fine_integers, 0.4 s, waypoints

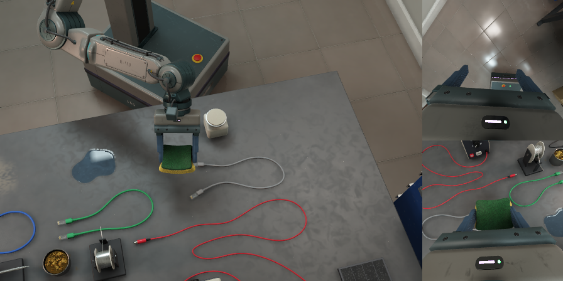R 555 -620 119, 35 -57 -75, -85 -52 0, 73. L 724 239 122, 0 0 -100, 0 -100 0, 110. Camera 878 -1026 1230, -22 39 -89, 85 52 2
55504,-61967,11936,23124,-12937,8852,7321,72372,23899,12173,-31398,-4,40,11000

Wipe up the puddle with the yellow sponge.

46297,-69031,8966,21853,-14423,8374,7187,72365,23903,12182,-31401,-5,22,11000
